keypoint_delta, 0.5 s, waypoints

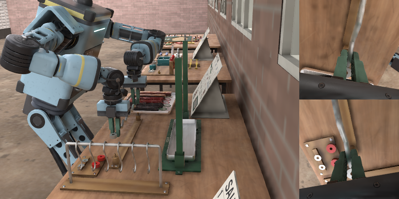R -143 460 1114, 0 100 1, 99 0 -16, 10. L -83 458 1504, 1 100 1, -99 1 15, 10. Base. Camera 576, -1 29 96, 100 4 0

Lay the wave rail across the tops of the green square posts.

R575340489509501497490500500 L575338487509501499490501502 B500500500
